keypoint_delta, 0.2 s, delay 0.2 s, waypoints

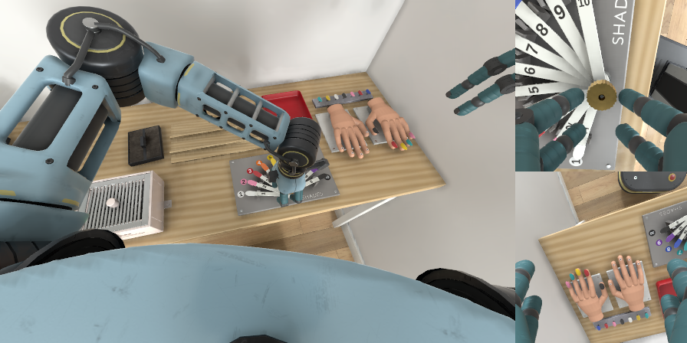R 384 215 229, 0 100 0, -99 0 11, 112, tips 19 -66 131, 19 66 131, -19 66 131, -19 -66 131. L 72 494 193, 0 100 0, 24 0 -97, 29, tips 18 23 131, 19 -22 131, -19 -22 131, -19 22 131. Base. Head 6 63. Camera 1378, 0 89 45, 100 0 0

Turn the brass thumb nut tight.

R500500500 L514500486540499536460499466t500500500i500499500m500500500r500500500 B500500500
